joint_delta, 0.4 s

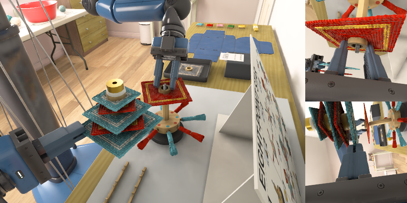R joints 48 4 72 85 -108 165, 428 -290 207, 49 87 0, 0 0 -100, 3. L joints -14 18 79 43 -84 -74, 535 -56 188, 1 -71 -71, 100 2 0, 32. Torso joints 816. Base. Camera 664 -502 473, -28 75 -59, 95 31 -6

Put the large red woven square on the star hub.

R500500499502499499498 L499502453504533469468 B500500500
